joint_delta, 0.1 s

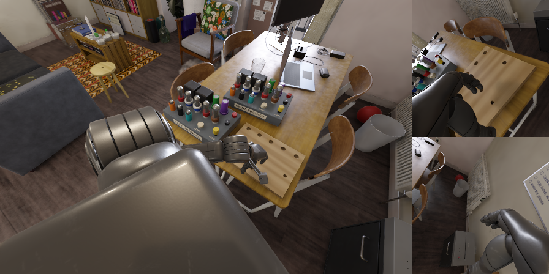R joints 114 38 -75 77 -102 94 -143, 554 -230 1335, 0 0 -100, 100 0 0, 96, tips 15 -12 123, 21 106 124, 4 106 125, -13 107 122, -28 104 102. L joints -7 31 -20 132 6 -80 35, 335 204 859, 0 1 -100, -100 0 0, 75, tips 15 -2 124, 24 -92 126, 6 -92 125, -10 -40 66, -21 -39 59. Torso joints 370. Base. Head 58 54. Camera 31 60 1452, 31 49 -81, 85 -53 0

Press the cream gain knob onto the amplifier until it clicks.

L493498497493495513501501t500500500i500500500m500500500r500500499l500500500 B500500500
